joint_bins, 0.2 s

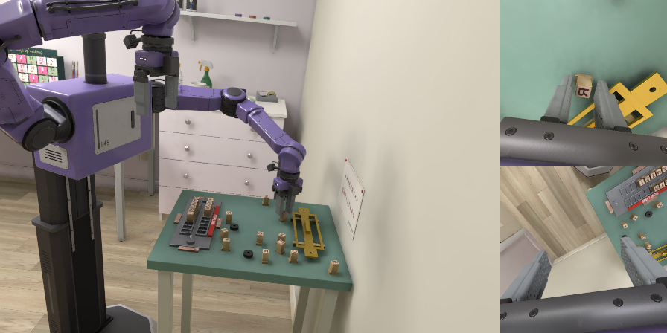R joints 158 38 59 99 98 125 -173, 392 -163 452, 0 0 -100, 0 100 0, 94. L joints 93 39 67 70 76 84 149, 605 279 42, 0 0 -100, 59 81 0, 31. Torso joints 831. Base. Camera 906 -857 666, -34 86 -38, 91 40 10

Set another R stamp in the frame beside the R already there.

128 128 128 128 128 128 128 255 127 128 128 127 128 127 128 84 128 128 128 128
